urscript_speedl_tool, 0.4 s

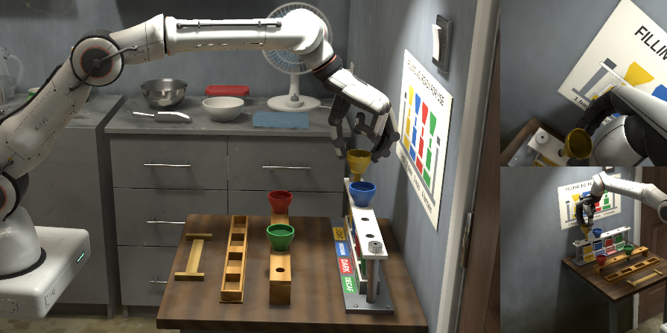R 241 480 1367, -1 100 -1, 100 1 -4, 49, tips 21 31 177, 34 101 178, 9 101 178, -14 60 82, -31 58 74. Base. Camera 694, 0 35 94, 100 -1 0

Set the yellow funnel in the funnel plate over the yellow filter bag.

speedl(in_tool([0.002, 0.002, 0.002, 0.00, 0.00, 0.00]), a=5)
rq_move(190)
set_thumb([0.000, 0.000, 0.000])
set_index([0.000, 0.000, 0.000])
set_middle([0.000, 0.000, 0.000])
set_ring([0.000, 0.000, 0.000])
set_little([0.000, 0.000, 0.000])
set_base([0.000, 0.000, 0.000])
